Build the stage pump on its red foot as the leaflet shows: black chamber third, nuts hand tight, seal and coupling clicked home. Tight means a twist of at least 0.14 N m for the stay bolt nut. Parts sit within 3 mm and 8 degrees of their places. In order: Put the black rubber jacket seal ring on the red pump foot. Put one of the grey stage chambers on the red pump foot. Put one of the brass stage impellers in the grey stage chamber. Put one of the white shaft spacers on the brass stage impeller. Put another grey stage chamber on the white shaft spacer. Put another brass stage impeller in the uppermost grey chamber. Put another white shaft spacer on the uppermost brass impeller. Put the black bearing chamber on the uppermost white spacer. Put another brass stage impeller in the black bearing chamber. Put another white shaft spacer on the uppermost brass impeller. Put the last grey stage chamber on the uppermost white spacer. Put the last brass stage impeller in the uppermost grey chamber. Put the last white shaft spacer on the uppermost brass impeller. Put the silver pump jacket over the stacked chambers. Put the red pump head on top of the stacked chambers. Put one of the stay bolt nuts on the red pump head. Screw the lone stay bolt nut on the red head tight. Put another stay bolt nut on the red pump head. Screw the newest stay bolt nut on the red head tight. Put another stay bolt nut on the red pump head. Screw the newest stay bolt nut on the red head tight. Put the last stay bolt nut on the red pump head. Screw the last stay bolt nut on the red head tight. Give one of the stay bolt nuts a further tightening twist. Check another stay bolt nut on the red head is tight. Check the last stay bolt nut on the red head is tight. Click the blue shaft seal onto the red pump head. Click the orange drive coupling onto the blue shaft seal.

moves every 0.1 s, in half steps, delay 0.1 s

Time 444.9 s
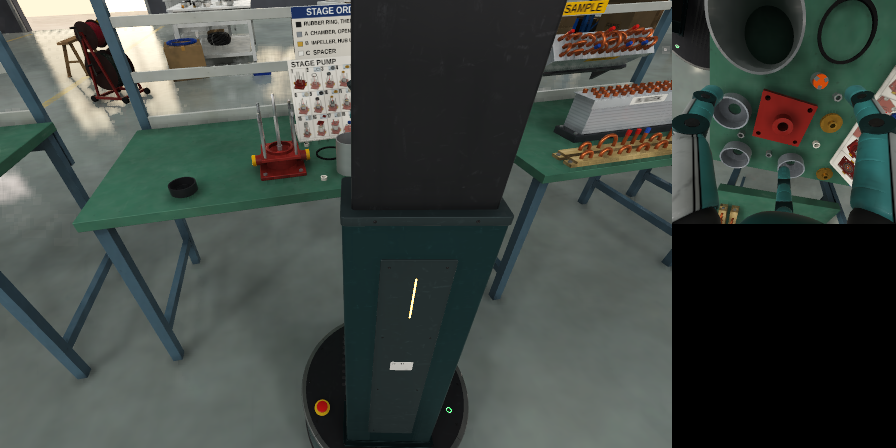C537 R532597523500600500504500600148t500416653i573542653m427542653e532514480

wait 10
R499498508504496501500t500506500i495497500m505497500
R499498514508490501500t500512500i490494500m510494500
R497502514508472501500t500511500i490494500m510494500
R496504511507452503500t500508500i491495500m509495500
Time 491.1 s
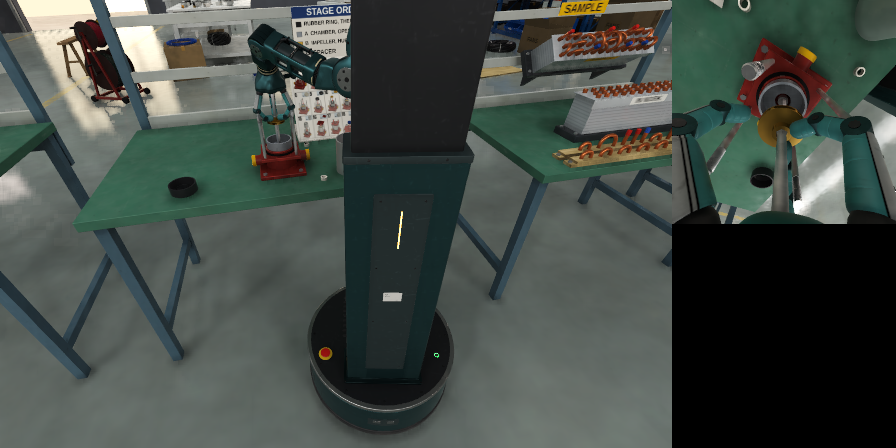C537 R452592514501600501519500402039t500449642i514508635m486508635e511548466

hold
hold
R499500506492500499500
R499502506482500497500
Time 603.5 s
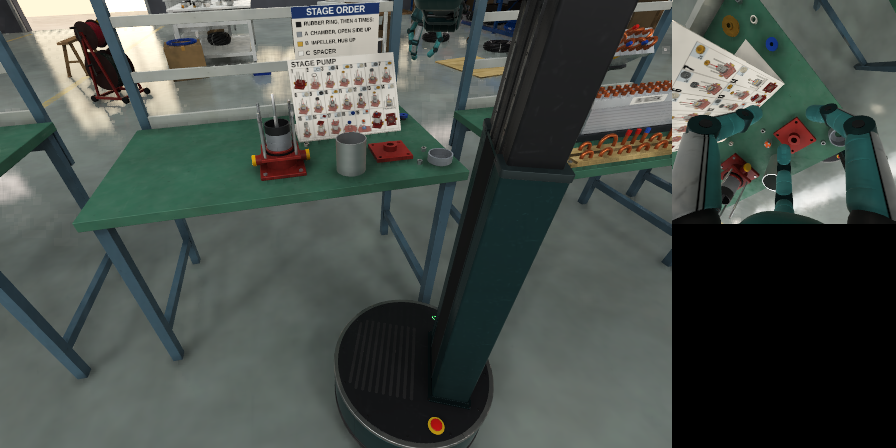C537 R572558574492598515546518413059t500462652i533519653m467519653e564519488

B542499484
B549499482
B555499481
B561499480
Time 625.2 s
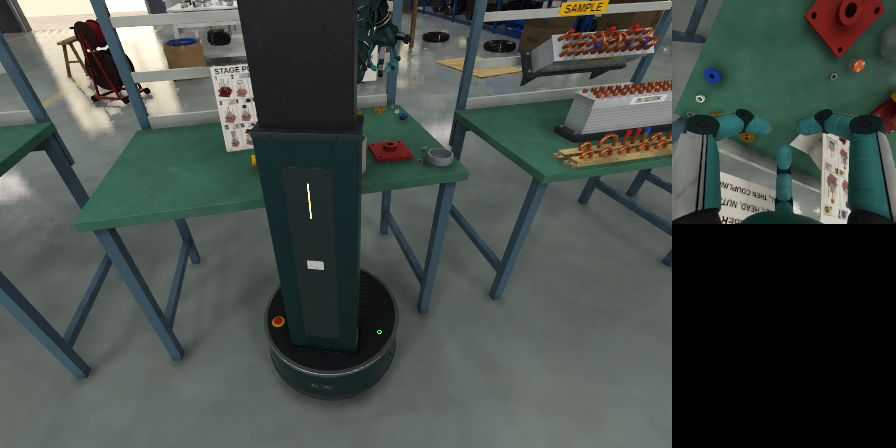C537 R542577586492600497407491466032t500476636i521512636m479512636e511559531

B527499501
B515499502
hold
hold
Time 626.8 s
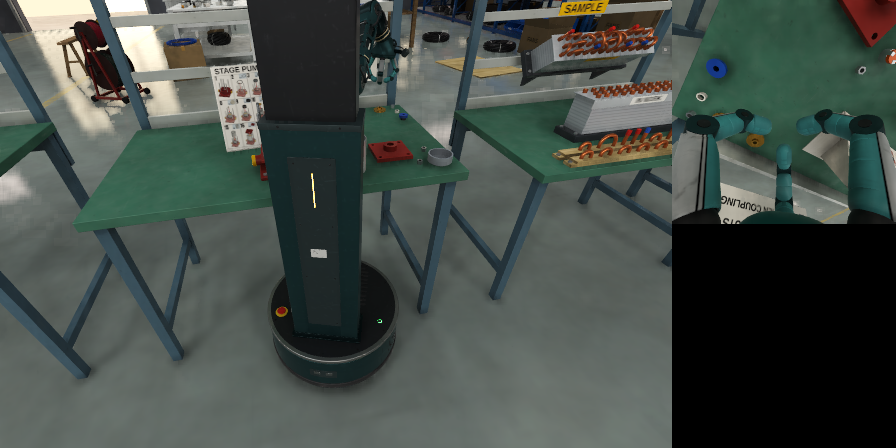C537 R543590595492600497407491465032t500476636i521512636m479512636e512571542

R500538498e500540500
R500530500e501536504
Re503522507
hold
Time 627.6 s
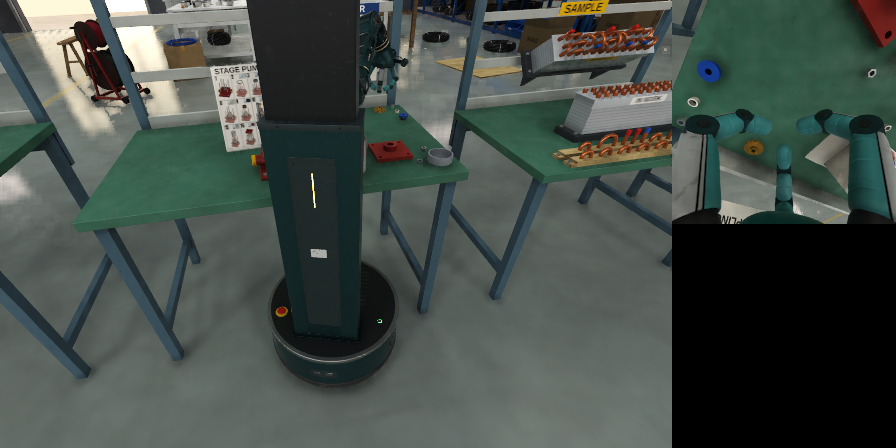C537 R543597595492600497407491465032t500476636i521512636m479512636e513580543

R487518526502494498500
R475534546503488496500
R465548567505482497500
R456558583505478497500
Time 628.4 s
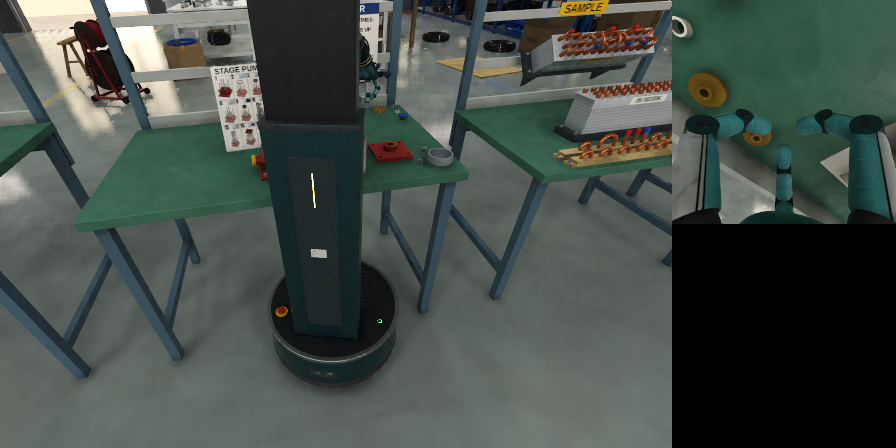C537 R530616621497600499418497444032t500476636i521512636m479512636e506578549

R463530578503480494500
R472516560503484496500
R483508537502488498500
R492502519502494498500
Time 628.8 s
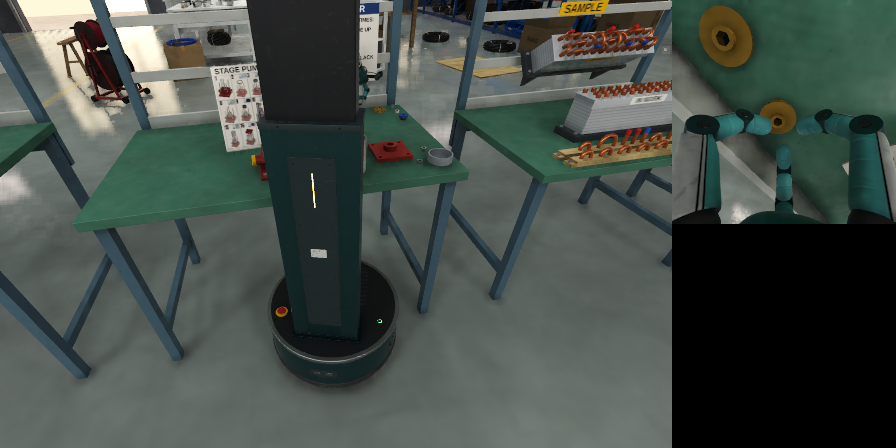C537 R523622636500600499426499433032t500476636i521512636m479512636e502569558

hold
hold
hold
R500512500500496500500
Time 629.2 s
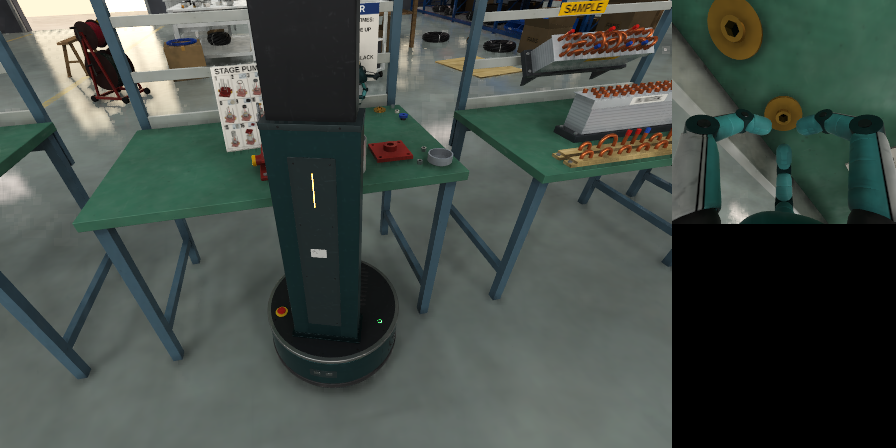C537 R523622637500600500427500432032t500476636i521512636m479512636e502567560

R500524500500494500500
R502536500500492500500
R502538500502492500500
R500534500
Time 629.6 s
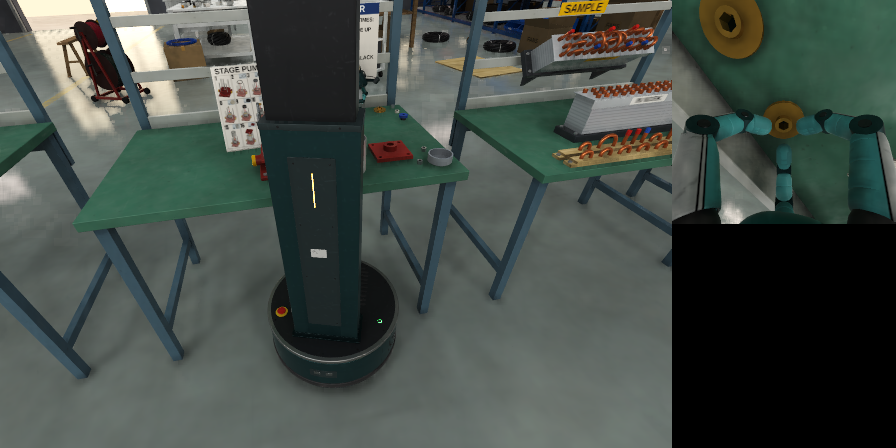C537 R523627637500600500430500428032t500476636i521512636m479512636e502567560

R500524500500498500500
R500512500
hold
hold
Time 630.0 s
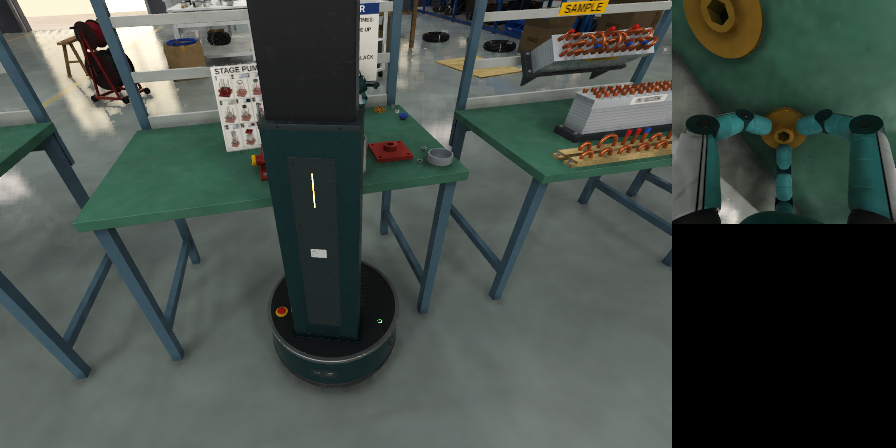C537 R523632637500600500431500427032t500476636i521512636m479512636e502568560

Rt500502500i498499500m502499500
Rt500505500i496498500m504498500
hold
Rt500504500i496498500m504498500
Rt500503500i496498500m504498500
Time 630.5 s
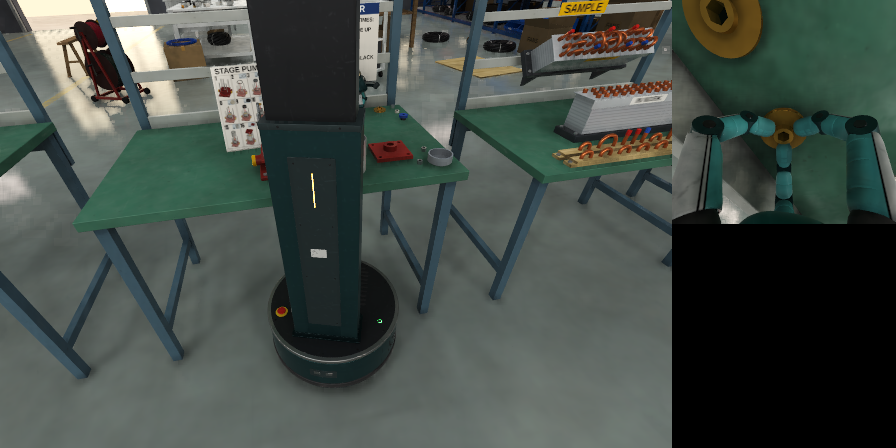C537 R523632637500600500431500427024t500480636i518510636m482510636e502568559

Rt500498500i496498500m499500500
Rt500499500i500500501m501500500
Rt500503498i497498497m505497497
Rt500506497i493496495m508495495
Rt500504498i496498497m505497497
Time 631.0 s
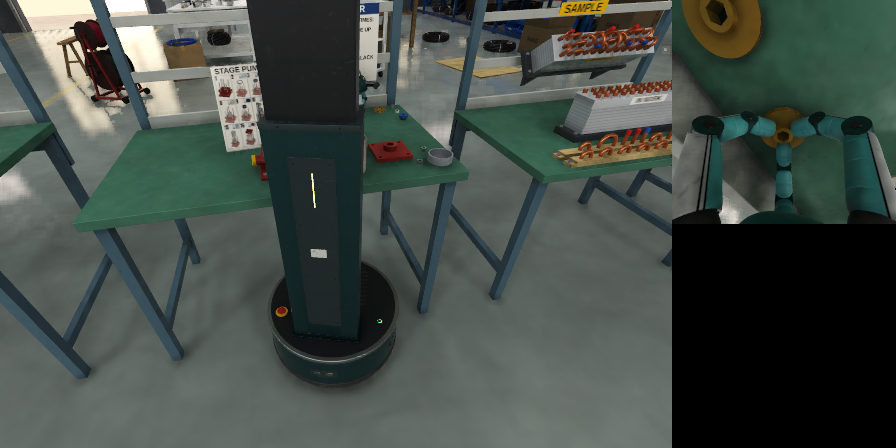C537 R523632637500600500431500427020t500481636i515509636m484509636e502568559

Ri495497497m506497497
Rt500504497i494497496m507496496
Rt500505497i494496496
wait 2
R500488500
R500476500
R500464500
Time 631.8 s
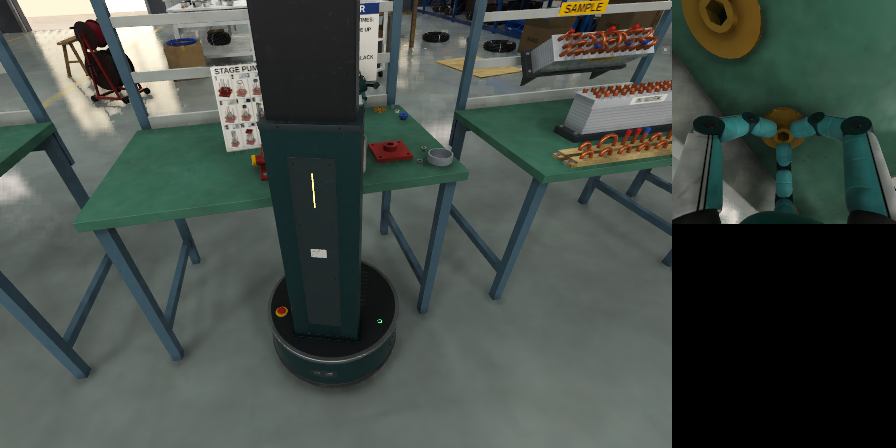C537 R523631637500600500431500427019t500482635i515508635m484509636e502568559

R498460498500502500500
R499470485502512502500t500505497i493496496m509495495
R497484471503520505500t500506497i492495495m510495494
R492488456505524507500t500507496i491495494m511494493
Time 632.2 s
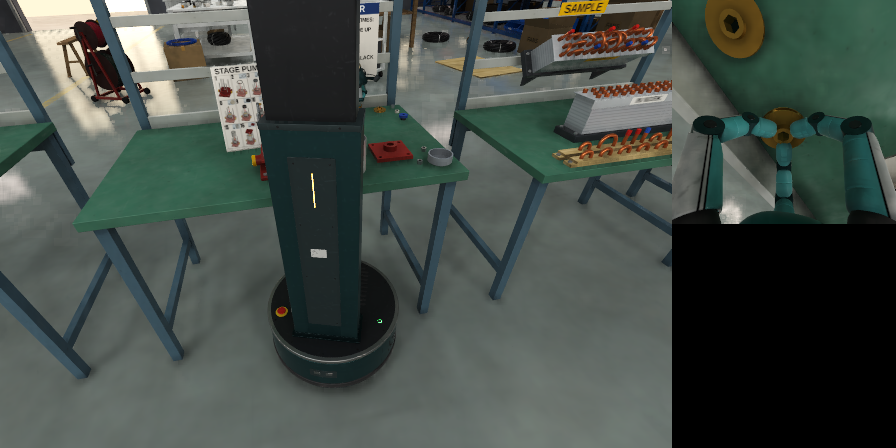C537 R523624636500600501429501430019t500482635i515508635m484509636e502569558

R482482446504522509500
R466470430500516512500
R454460420497512516500
R449454417495508515500
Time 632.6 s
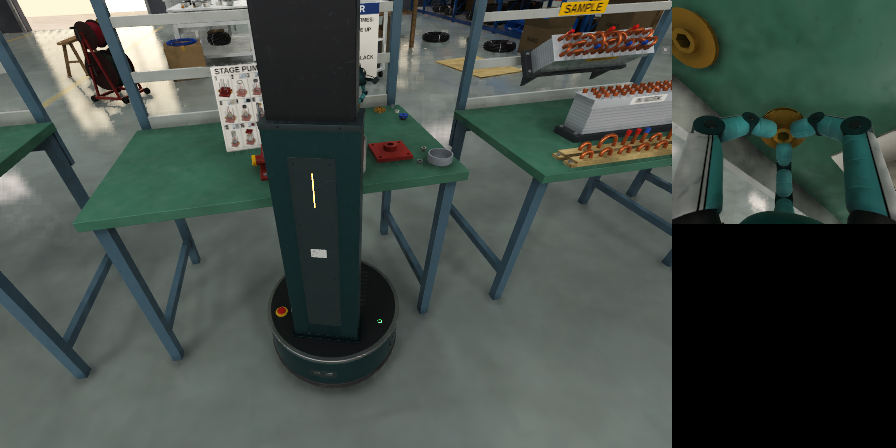C537 R519620625494600504419497442018t500482635i515508635m485509636e500578549

R452454422493504513500
R462464442494502511500
R477478463
R489490484497500504500
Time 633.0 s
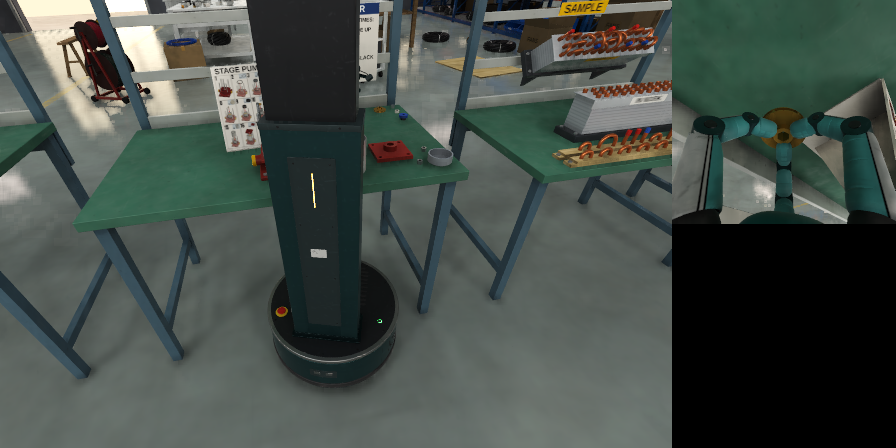C537 R508611610485599503417489445018t500482635i515508635m485509636e498584541

R497498495
R500500500498500502500
hold
hold
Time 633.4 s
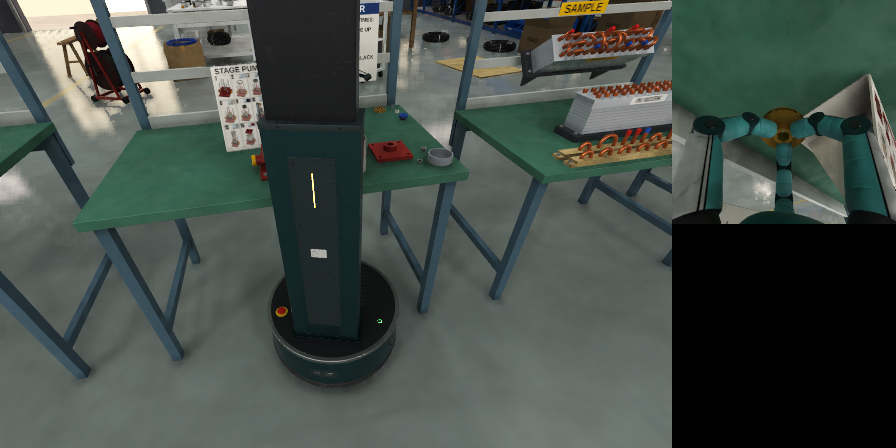C537 R507610607483599502417487446018t500482635i515508635m485509636e497585540

R500494500e500494500
R500482500e500482500
R500468500e500470500
R500458500e500460500
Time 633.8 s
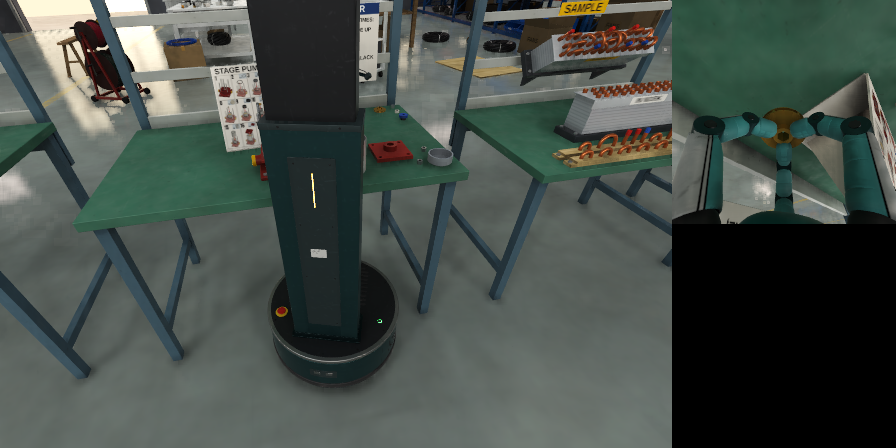C537 R507608607483598501417486446018t500482635i515508635m485509636e498583541

R500448500e502454502
R500446500e501454504
R500452500e502458502
R500458500e500460500
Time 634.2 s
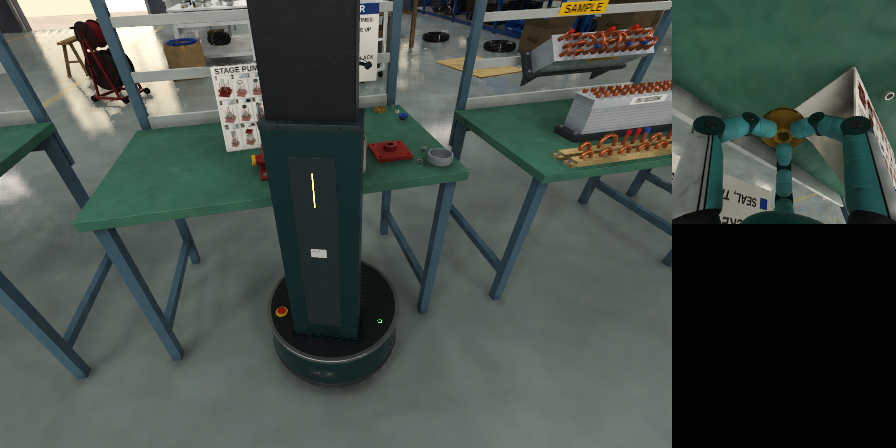C537 R507598607483598502417486446018t500482635i515508635m485509636e498574541

R500460500e500460498
R500460500e500458498
R500458500e500458498
R500456500e500458500
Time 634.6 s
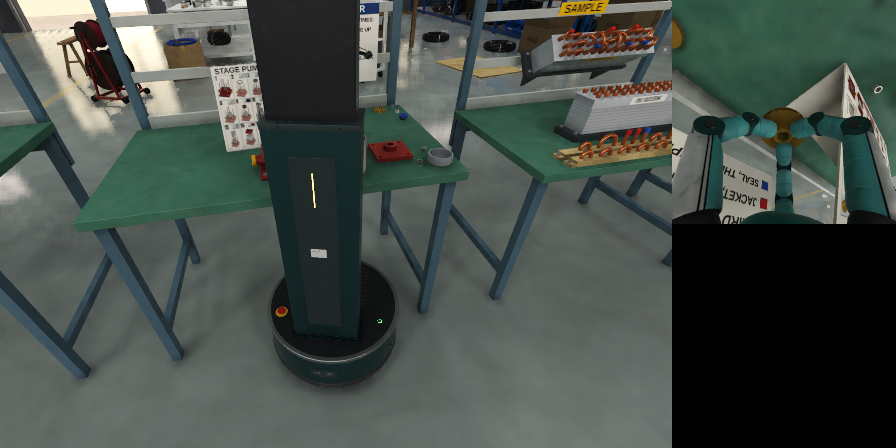C537 R507589607483599502417486446018t500482635i515508635m485509636e498565541

R500458500e500458500
R500456500m511495492e500458500
R500458500e500458498
R500456500m511495492e500458500
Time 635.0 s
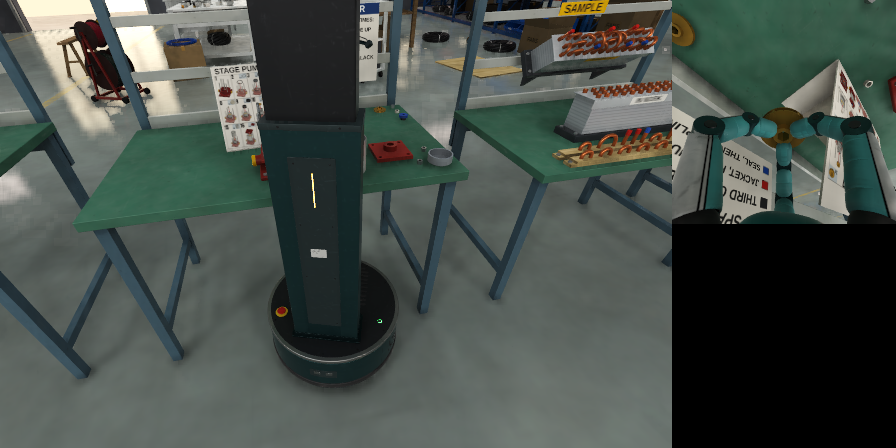C537 R507580607483599501417486446018t500482635i515508635m485509636e498556541

R500458498m511495492e500458500
R500458498m511495492e500458498
R500464500m511495492e501458496
R500474500m511495492e501466494
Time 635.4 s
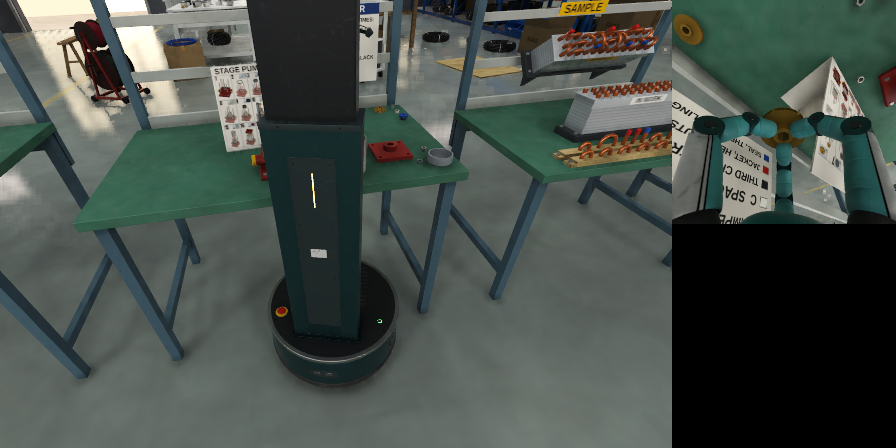C537 R507571607483599501417486446018t500482635i515508635m485509636e498547541

Rm511495492
R500498500m511495493
Rm511495493
Rm511495492
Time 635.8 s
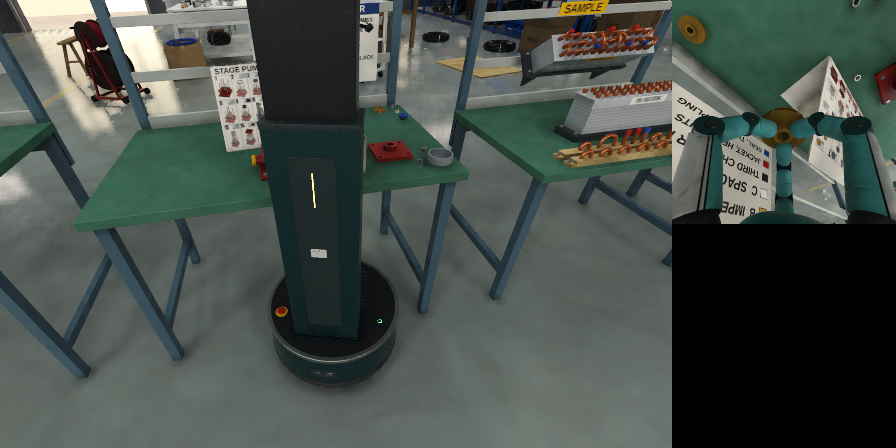C537 R507568607483598501417486446018t500482635i515508635m485509636e497543540

Rm511495492
Rm512495493
Ri491495495m512495493 B494500500
Rm512495492 B481500500
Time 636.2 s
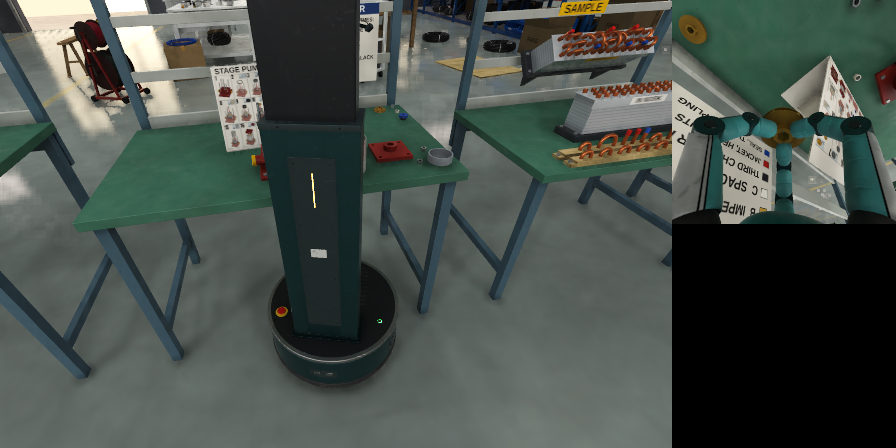C537 R507568607483599501417486446018t500482635i515508635m485509636e497543541

Rm512495492 B466500500
Ri491495494m512495492 B454500500
Rm512495492 B445500500
Rm512495492 B440500499
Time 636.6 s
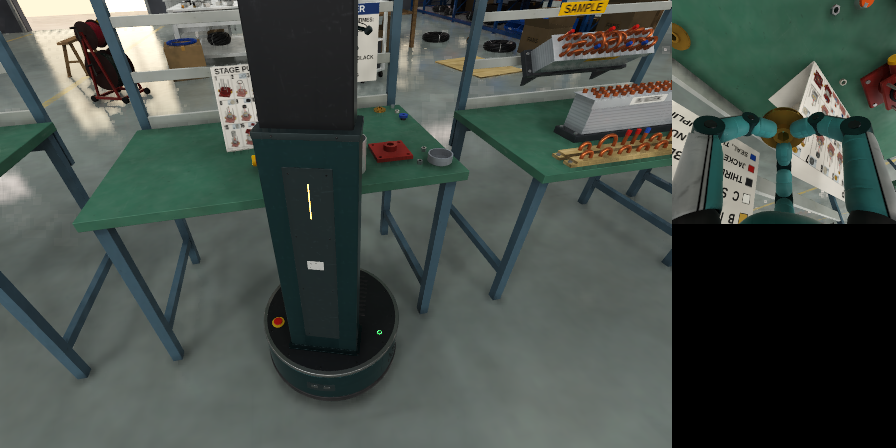C537 R505568593483598501417486446018t500482635i515508636m485509636e496543529

Rm512495492 B441500499
Rm512495492 B447500500
Rm512495492 B457500500
Rm512495492 B470500500
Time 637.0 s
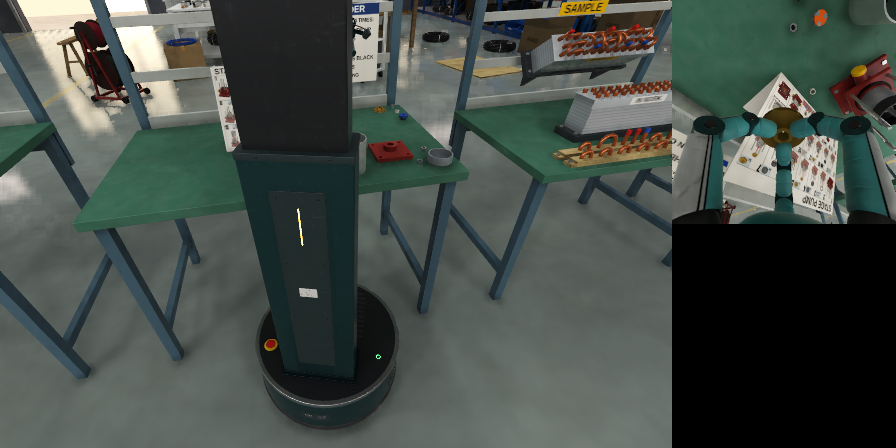C537 R501567568483599502417487446018t500482635i515508636m485509636e492543504

Rm512495492 B485500500
Rm512495492
Rm512495492
Rm512495492
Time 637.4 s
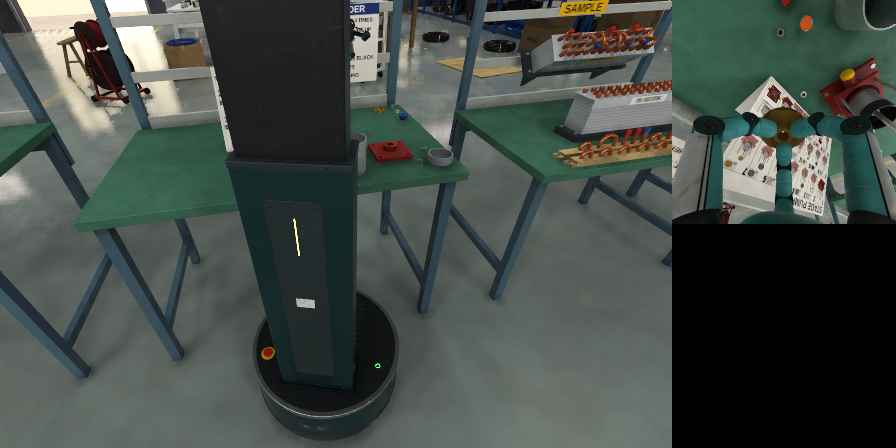C537 R500567562483599502417487446018t500482635i515508636m485509636e491543496

Rm512496492
Rm512496492
Rm512496492
Rm512496492
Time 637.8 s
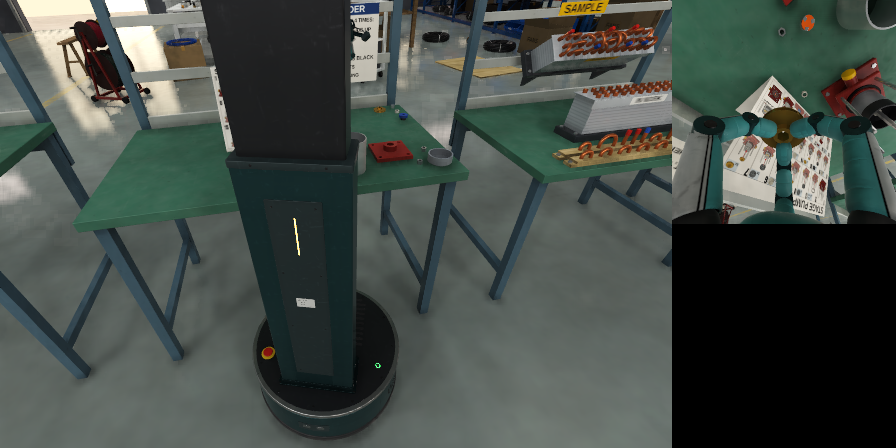C537 R500568563483599502417486446018t500482635i515508636m485509636e491543496

Rm512496492
Rm512496492
Rm512496492
R497498493500498500500m512496492
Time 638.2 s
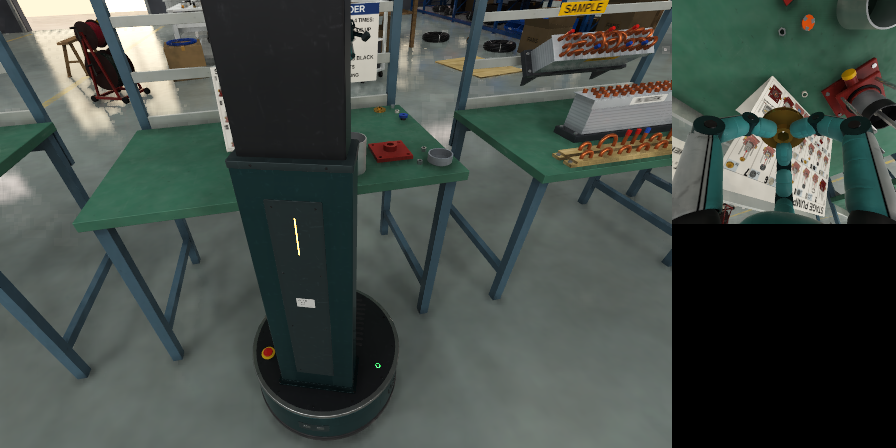C537 R500568563483599501417486446018t500482635i515508636m485509636e491543496

R487496485502492498500m512496492
R471496470503482496500m512496492
R451492450503468494500m512496492
R430490430505456493500m512496492
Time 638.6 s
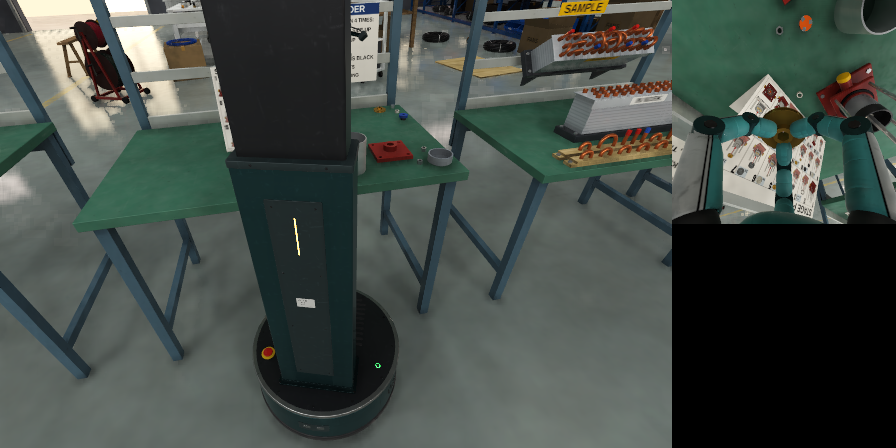C537 R496567559485599501422489438018t500482635i515508636m485509636e489544494

R416488415506446491500m512496492
R410488407506440491500m512496492
R407488403504436491500m512496492
R407490403501436492500m512496492
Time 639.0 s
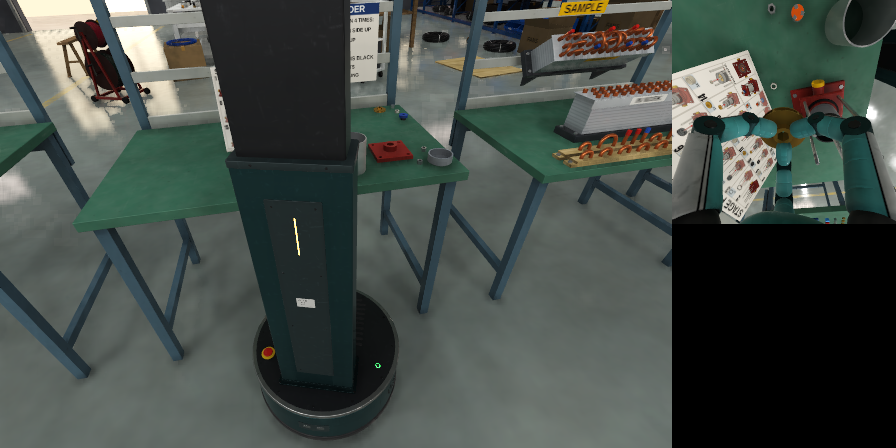C537 R478565541491600501452497412018t500482635i515508636m485509636e483551480

R406494405501434492500m512496492
R411500410501436492500m512496492
R420508418501442492500m512496492
R435516433499452494500m512496491
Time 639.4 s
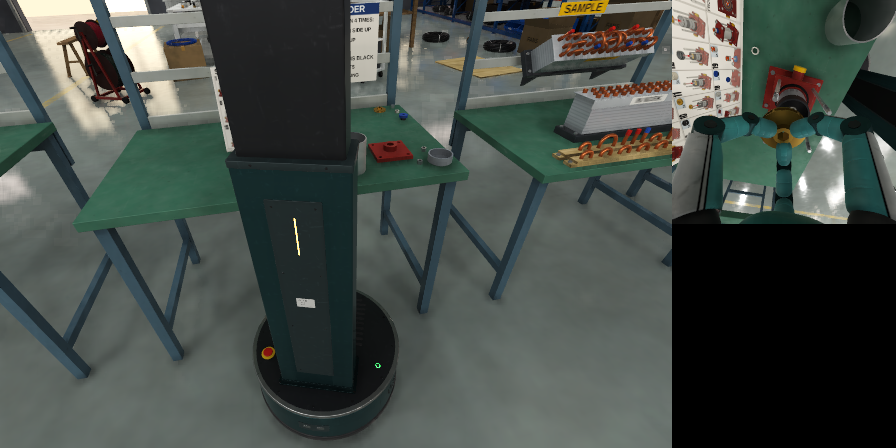C537 R459564522498600501497501400018t500482635i515508636m485509636e480555465

R459522458498470498500m512496491
R479522482498484500500m512496492
R493514495m512496492
Rm512496492
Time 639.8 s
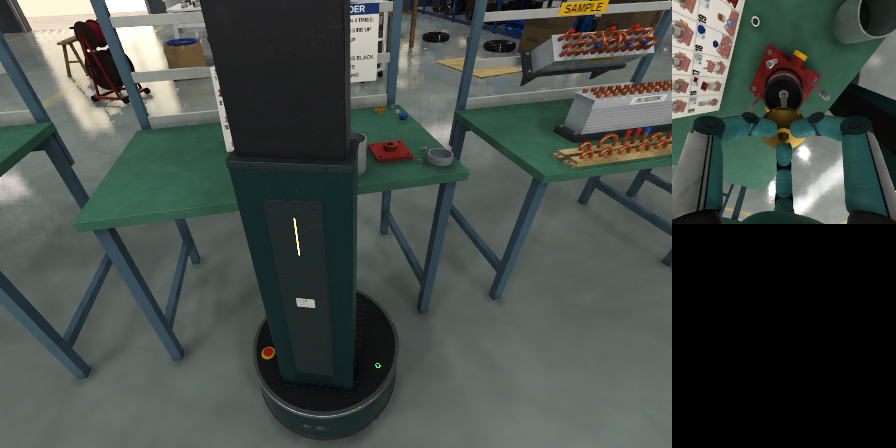C537 R452568514501600501517500401018t500482635i515508636m485509636e481556458

Rm512496492
R500500500m512496492
R500502500500498502500m512496492
R502506498500494502500m512496492
